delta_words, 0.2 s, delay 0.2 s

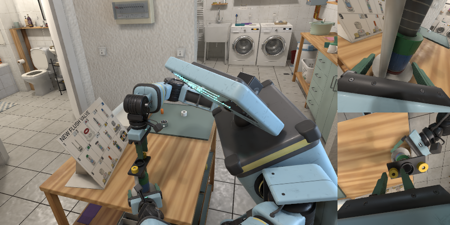R -133 543 706, 0 100 -2, -27 -1 -96, 36. L -145 711 672, -24 31 92, 97 -1 26, 99. Base. Camera 1553, -3 47 88, 100 6 0

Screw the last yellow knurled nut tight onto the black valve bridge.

R down 4 ccw 47 tipleft 1 L down 5 tipnear 1 close 11 B500500500
